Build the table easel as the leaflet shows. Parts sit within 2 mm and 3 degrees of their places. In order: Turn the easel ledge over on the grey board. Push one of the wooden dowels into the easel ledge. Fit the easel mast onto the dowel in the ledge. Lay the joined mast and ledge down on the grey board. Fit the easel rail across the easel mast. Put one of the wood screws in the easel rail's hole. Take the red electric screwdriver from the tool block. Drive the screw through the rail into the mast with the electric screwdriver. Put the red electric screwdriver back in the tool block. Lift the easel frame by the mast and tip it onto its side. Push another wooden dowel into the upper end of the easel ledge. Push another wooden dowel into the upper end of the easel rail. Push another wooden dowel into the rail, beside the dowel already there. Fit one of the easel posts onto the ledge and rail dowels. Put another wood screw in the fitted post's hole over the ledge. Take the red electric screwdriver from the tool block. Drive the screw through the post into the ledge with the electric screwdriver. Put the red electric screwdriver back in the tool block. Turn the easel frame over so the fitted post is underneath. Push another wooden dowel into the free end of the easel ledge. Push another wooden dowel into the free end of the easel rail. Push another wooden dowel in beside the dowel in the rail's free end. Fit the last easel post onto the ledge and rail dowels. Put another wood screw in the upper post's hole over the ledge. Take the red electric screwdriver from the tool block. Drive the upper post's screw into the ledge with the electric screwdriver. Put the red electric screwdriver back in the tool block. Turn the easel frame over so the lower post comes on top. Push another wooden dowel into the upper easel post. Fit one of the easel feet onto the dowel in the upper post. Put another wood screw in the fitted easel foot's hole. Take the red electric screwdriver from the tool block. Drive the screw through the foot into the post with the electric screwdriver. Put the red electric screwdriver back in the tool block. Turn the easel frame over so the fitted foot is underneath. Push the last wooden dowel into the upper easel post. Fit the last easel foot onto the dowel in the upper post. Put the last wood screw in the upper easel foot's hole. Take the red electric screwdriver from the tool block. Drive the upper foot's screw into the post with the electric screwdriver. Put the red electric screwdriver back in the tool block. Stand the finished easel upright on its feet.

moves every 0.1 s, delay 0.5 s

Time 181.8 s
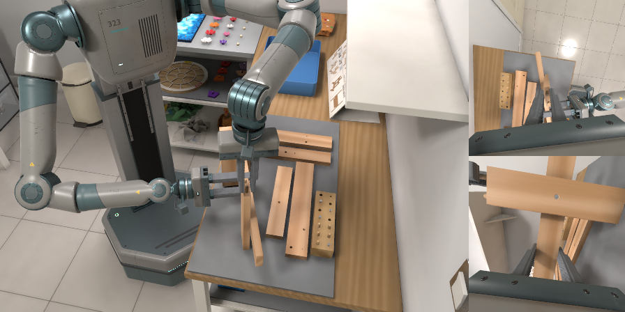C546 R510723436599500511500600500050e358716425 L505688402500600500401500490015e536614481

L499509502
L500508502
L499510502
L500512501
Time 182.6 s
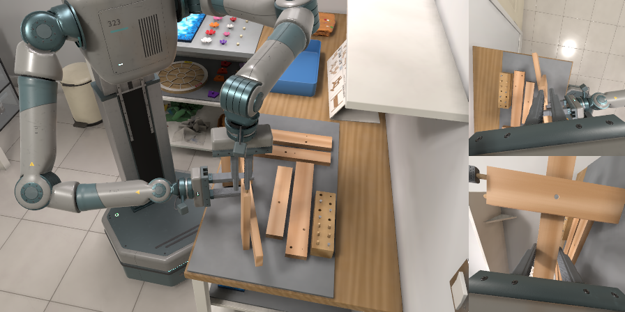C546 R510723436599500511500600500050e358716425 L501687401500600500401500490015e535614479

L498518502
hold
L498516502501500501500
L499515502
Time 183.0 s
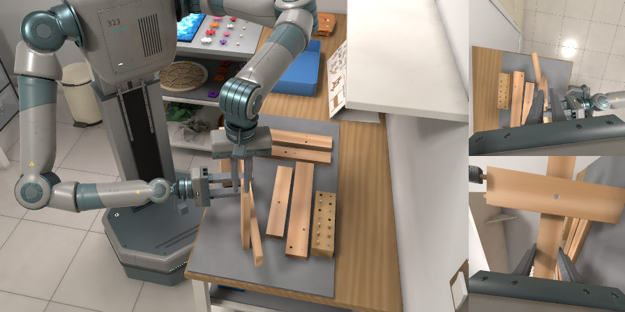C546 R510723436599500511500600500050e358716425 L501688401501600500401500490015e534615479

hold
hold
hold
hold
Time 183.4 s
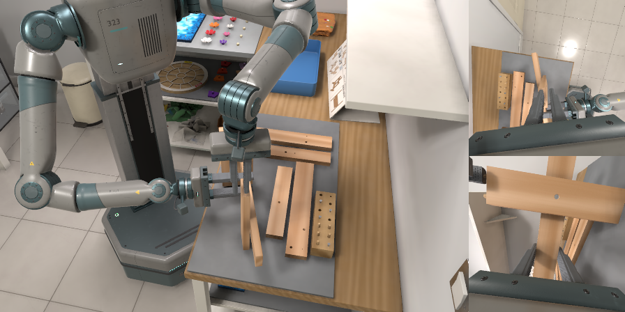C546 R510722436599500511500600500050e358716425 L500690401501600499401501489015e534614479

L500498502500500501500
L499483499499499502500
L496481486493496510500
L494484472486493519500
L496498461481490526500
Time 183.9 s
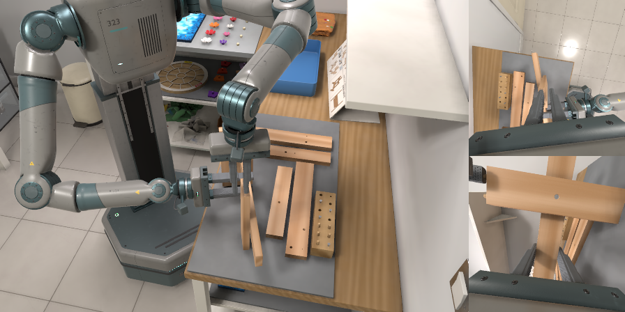C546 R510722436599500511500600500050e358716425 L500690401502600500401502489015e534614478

L500507456480489530500
L507512461481488532500
L513514470482488532500
L521515488484487533500
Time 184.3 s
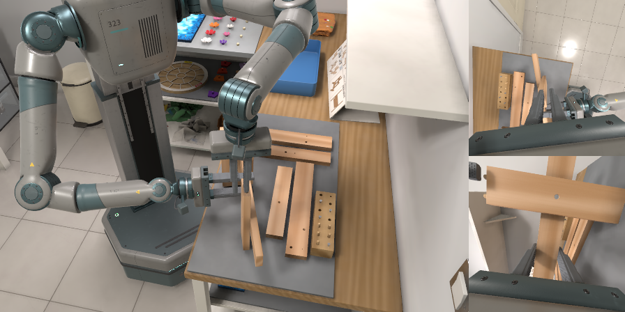C546 R510723436599500511500600500050e358716425 L500686398496600496401496487015e536614480

L528516505486487533500
L534517525489488531500
L535516539492489527500
L533515549496491522500
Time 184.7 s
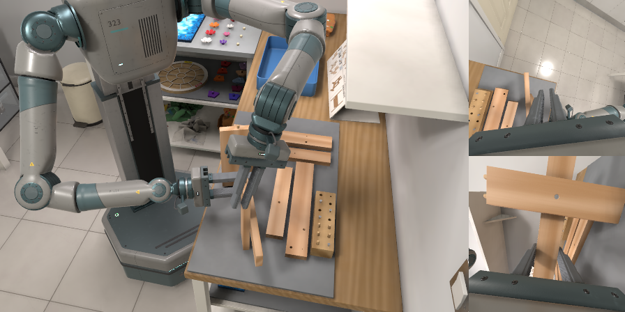C546 R510723436599500511500600500050e358716425 L500688384465589472411459480015e545631487

L530514554499492519500
L526513557501494515500
L524513559503494513500
L522513561505495511500
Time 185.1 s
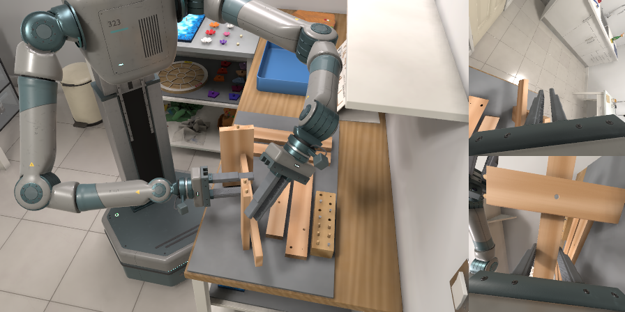C546 R510723436599500511500600500050e358716424 L510694386441566453436426477015e558652506

L521513562506495509500
L520514562507496507500
L519513562508496505500
L517514563509496503500e507490553
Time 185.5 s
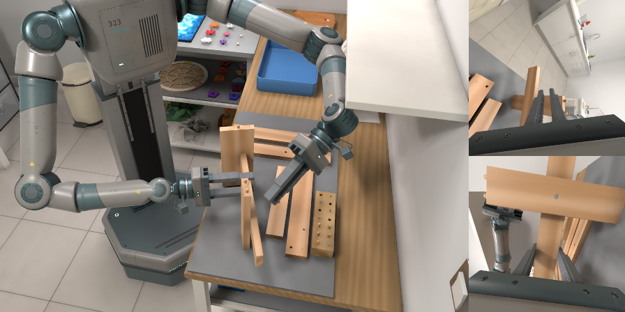C546 R510723436599500511500600500050e358716425 L521699404434551445456414473015e565662530

L515515564510496502500e506485552
L514515565512495501500e504482552
L513515565513495499500
L513515565514494497500
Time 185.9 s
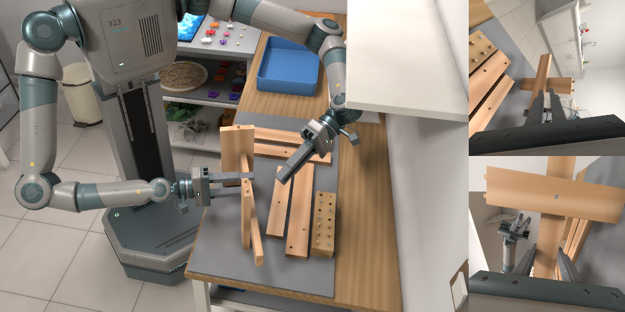C546 R510723436599500511500600500050e358716425 L528704426432548444467412465015e569664551

L512517566515494496500
L511518567516494494500
L510519567518493492500
L509519567520492489500
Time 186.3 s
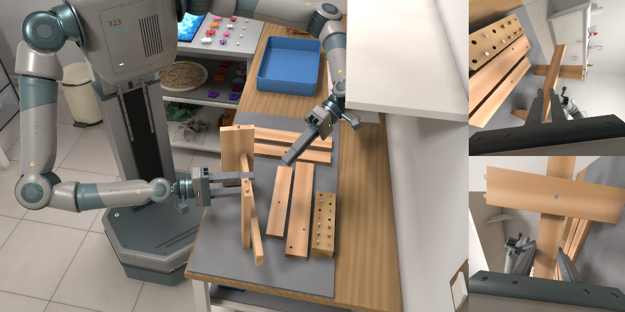C546 R510723436599500511500600500050e358716425 L534710448434553446472416453015e570658570

L508520567522491487500
L508520566523490484500
L507522563524490482500
L506521557525489479500
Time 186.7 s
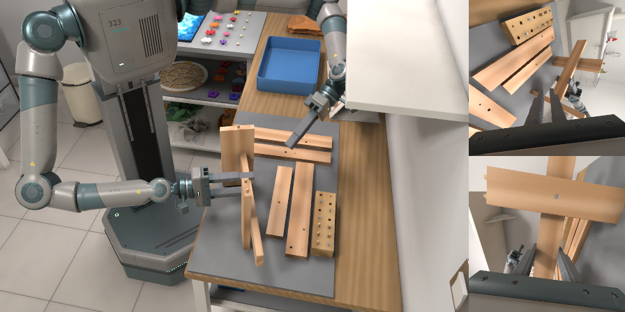C546 R510723436599500511500600500050e358716425 L538716471441565452473428436015e568650588

L506521550525489477500
L506519540524489476500
L506518531522489476500
L504519519516492481500
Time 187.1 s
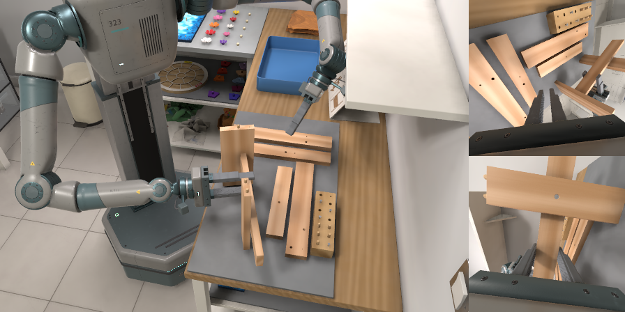C546 R510723436599500511500600500050e358716425 L541723494458584465472451417015e565643600

L502520510510495487500
L500515504505498494500
hold
hold
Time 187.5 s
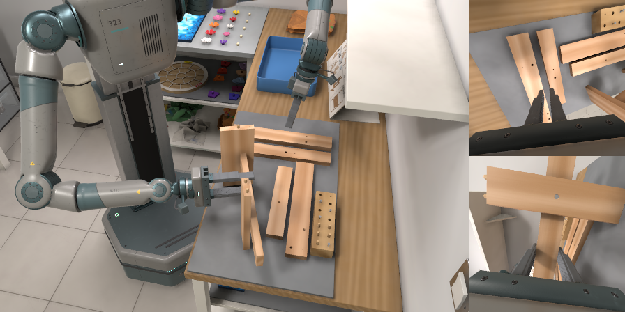C546 R510723436599500511500600500050e358716425 L543731511485598488475485404015e565643599

hold
hold
L499499500
hold
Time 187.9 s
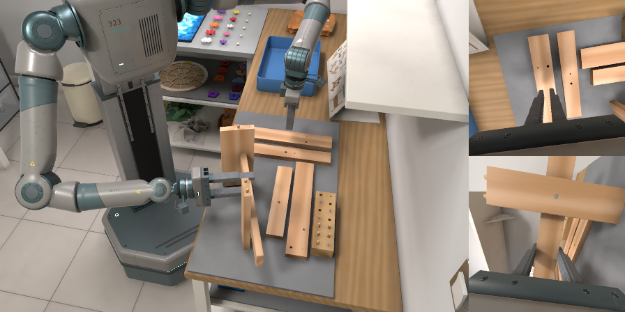C546 R510723436599500511500600500050e358716424 L545737514500600500480500402015e567647593

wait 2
L498501500500500500540
L498504501500500500540
L498506501500500500540
L499507501500500500540
L499510501500500499540
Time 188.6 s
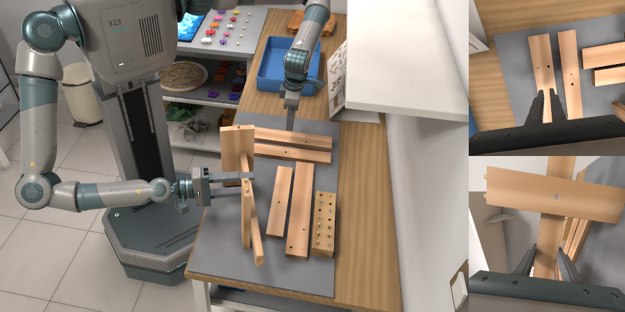C546 R510723436599500511500600500050e358716425 L545737514500600500480500402015e567647593

L499515501500500499540
L498522501500500500521
L498527501500500500500e501509492
L499526501e501508492
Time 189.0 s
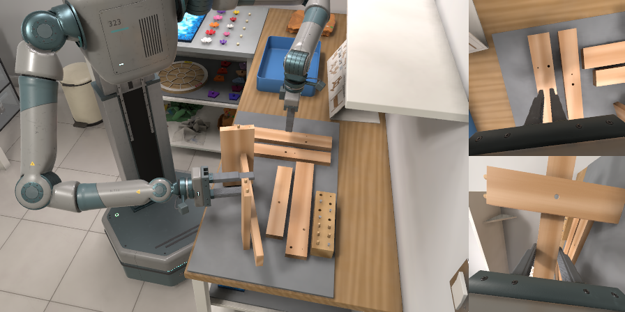C546 R510723436599500511500600500050e358716425 L544739514500600500480500402027e567648593

L499521501e501507493
L499512501e500506495
Le500503497
hold
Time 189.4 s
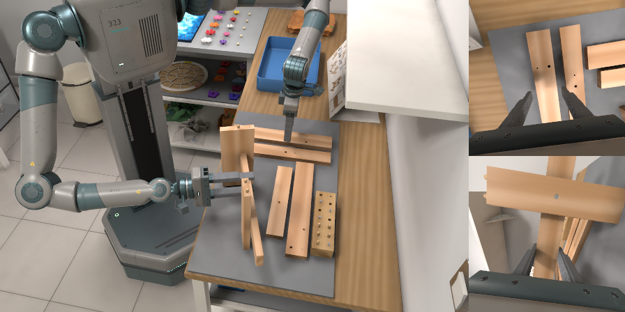C546 R510723436599500511500600500050e358716425 L544746515500600500480500402076e567651591

L499499500
hold
hold
hold
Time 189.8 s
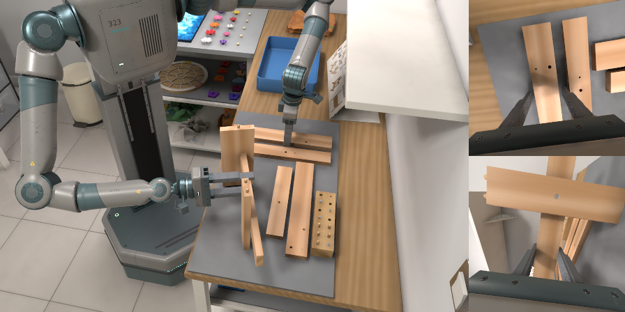C546 R510723436599500511500600500050e358716425 L544752515500600500480500402076e567652590

R499499500500500500522 L498498501500500500460
L498498501500500500460
L499499500500500500460
L499499500500500500490
R492500500 L499492500500500500490
R481500500 L499481500500500500490
